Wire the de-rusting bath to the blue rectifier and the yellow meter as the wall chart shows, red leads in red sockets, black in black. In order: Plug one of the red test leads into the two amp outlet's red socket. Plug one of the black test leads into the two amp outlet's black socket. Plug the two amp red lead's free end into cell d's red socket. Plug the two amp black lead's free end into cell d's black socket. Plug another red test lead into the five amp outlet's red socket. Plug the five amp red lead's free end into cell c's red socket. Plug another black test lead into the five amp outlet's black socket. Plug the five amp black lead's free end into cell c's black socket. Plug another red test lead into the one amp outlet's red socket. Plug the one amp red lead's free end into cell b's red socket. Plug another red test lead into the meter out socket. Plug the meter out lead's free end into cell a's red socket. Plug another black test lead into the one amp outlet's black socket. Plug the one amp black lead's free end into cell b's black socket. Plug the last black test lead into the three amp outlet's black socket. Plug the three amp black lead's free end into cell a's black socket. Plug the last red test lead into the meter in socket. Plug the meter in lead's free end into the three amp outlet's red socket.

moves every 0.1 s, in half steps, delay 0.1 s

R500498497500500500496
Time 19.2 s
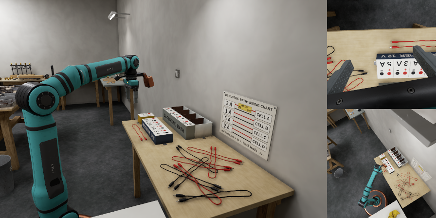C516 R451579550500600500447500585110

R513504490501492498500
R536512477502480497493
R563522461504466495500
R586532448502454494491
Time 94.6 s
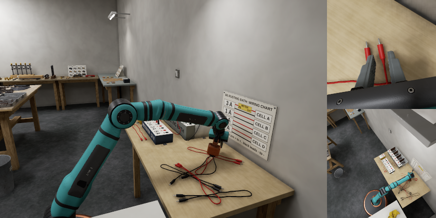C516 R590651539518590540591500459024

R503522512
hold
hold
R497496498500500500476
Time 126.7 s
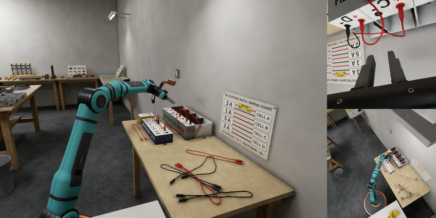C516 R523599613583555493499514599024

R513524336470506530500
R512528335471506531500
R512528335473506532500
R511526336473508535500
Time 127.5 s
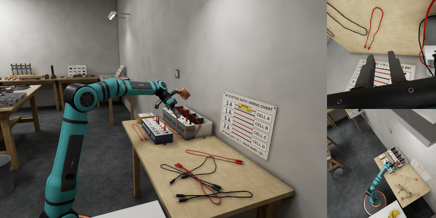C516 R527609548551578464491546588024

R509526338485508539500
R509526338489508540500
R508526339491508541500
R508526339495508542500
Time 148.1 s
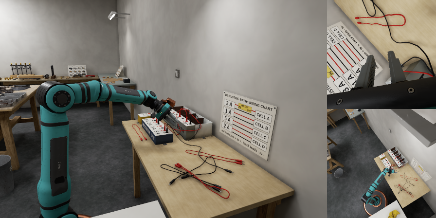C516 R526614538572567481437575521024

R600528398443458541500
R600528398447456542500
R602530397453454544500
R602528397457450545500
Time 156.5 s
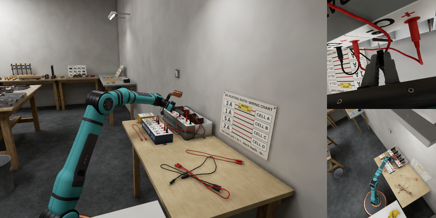C516 R540619615590544493507500600011

R502514501
R501514498
R500512497
R500510497
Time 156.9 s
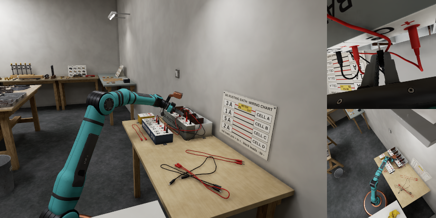C516 R540622615589544493507500600011

R498508499
R498508499
hold
hold
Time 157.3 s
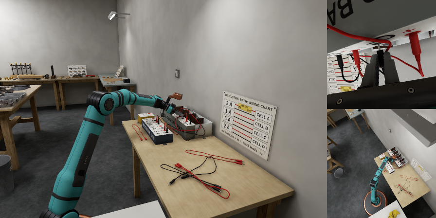C516 R540624615590544493508500600011

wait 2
R500504497
R500512497
R500520497
R501524498
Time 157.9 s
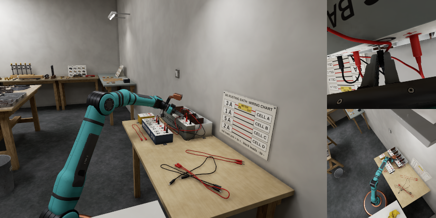C516 R540625615590544493507500600011

R501522498
R501522498
R501516498
R501514498
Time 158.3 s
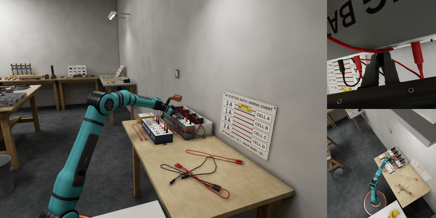C516 R540627615590543493508500600011

R501506498499500504500
R501498498
R501496498
R500494497
hold
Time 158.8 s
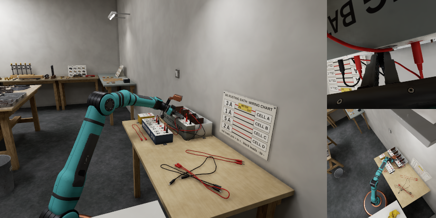C516 R540627615589544493508501600011

hold
R500494497501500498513
R496496499
R476492499500500500500
R453480502499498502500
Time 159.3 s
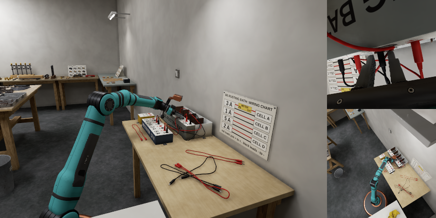C516 R540626615590544493508500600024

R442448503488490503500
R445416503475482506500
R461384498459470507500
R480370487450464509500
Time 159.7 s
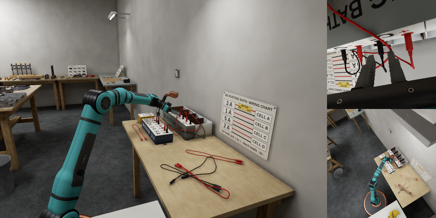C516 R531619616589545494502508600024

R508384463440460512500
R532412439433462514500
R556450409429464516500
R570478390430466519500
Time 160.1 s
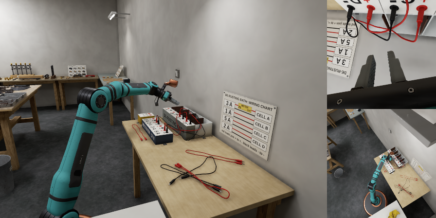C516 R531598611586550498477543588024

R580496377433466521500
R582500374434466523500
R582504371436464524500
R582510371438462525500
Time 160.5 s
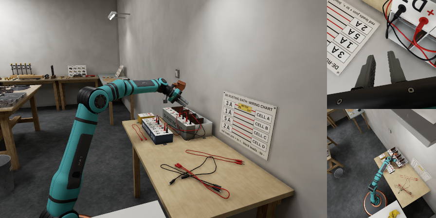C516 R547596587579560491451572549024

R582516371438460528500
R579520372440458529500
R578528373441454530500
R577536375444452533500
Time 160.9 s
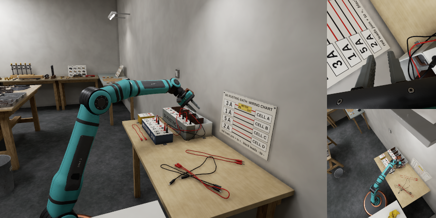C516 R560599566572568486432573509024

R576546376447450532500
R573552377450450535500
R570558380453448534500
R569560382456446537500
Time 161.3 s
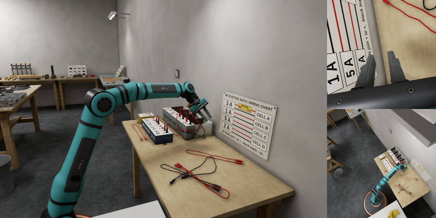C516 R575608543562577482424553462024

R568562383459444537500
R568564383463442535500
R567568390468444531500
R564570401474450528500
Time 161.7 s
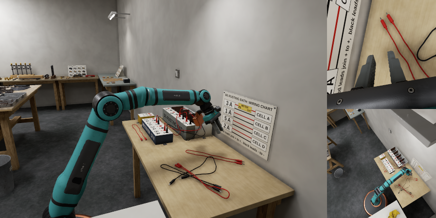C516 R588620521550585481436520426024

R558576421481462521500
R550578442487474513500
R535566464495486506500
R525548481
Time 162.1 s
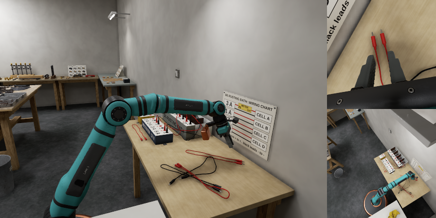C516 R600635505542589482457501410024

R512524491
R504508498498500499500
hold
hold
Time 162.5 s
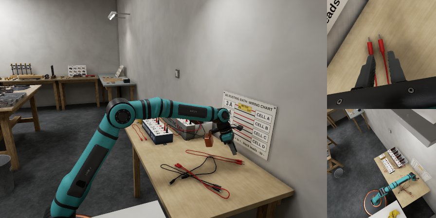C516 R603642502541589482460500409024

hold
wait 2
R496496502
R496496505
hold
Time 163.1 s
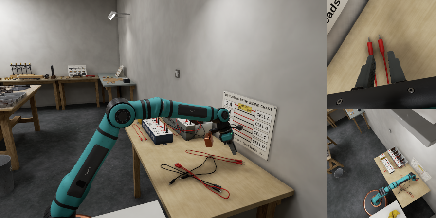C516 R603641502542589482460500409024

hold
R497498500
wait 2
R508518496
R517540491
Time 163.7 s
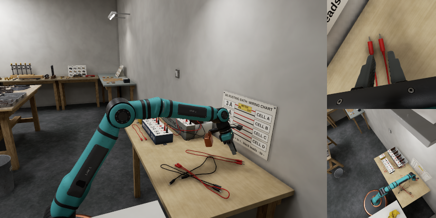C516 R603642503542589482460500409024

R525558487500500503500
R525556487
R521548489
R517538491
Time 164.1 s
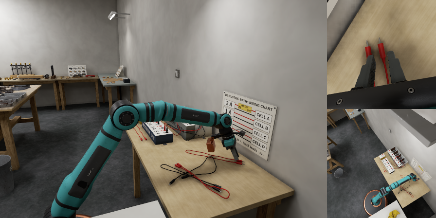C516 R608652500540590482460500409024

R509522495
hold
hold
R497496500500500500476
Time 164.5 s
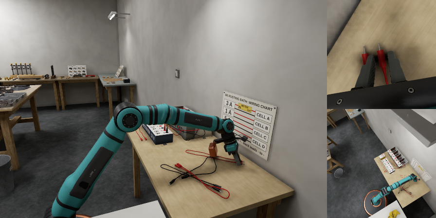C516 R610656499540590482460500409024

hold
hold
hold
hold
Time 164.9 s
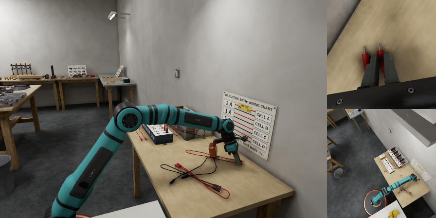C516 R610656499540590482460500409010

hold
R496472502501502498500
R496442502504504495500
R493404502507514491500
R492380501515524484500
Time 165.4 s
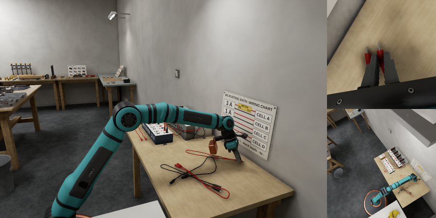C516 R610650500542589482458502409010

R486362502523536477500
R483350502532546469500
R482348504537552465500
R482350504543554465500
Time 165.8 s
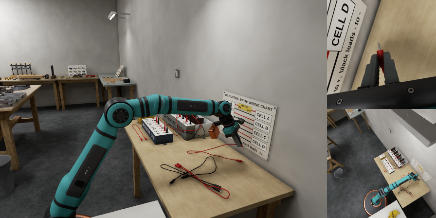C516 R608625500551585485439523425010

R480350502545554464500
R480350502548552464500
R479350504551550464500
R481350505553548465500
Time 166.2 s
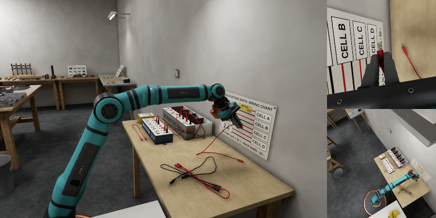C516 R605597500565575489427556461010

R482350504557546466500
R483352502559544467500
R485352503560540465500
R486352505561538467500
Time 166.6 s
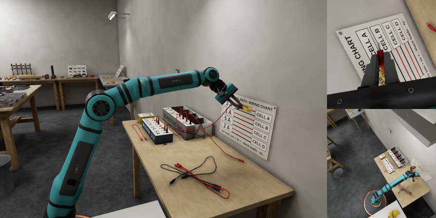C516 R602570501577564493437577508010

R488352503563536468500
R490352503566534467500
R490352503566532467500
R492350501567530469500
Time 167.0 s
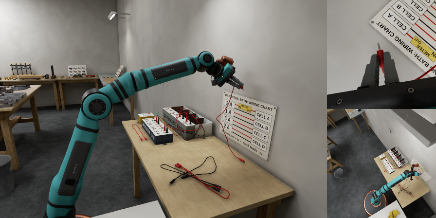C516 R600542502587549497460575553010

R493352502567526469500
R496352502570524468500
R496354502571520467500
R497356500570518468500
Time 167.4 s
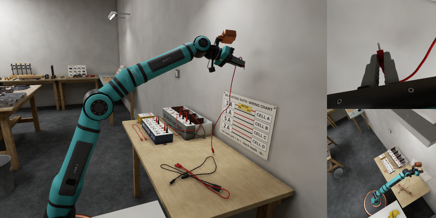C516 R599511502596529500487543589010

R497368500565514469500
R497384500556510473500
R497412500544506479500
R498436499532502485500
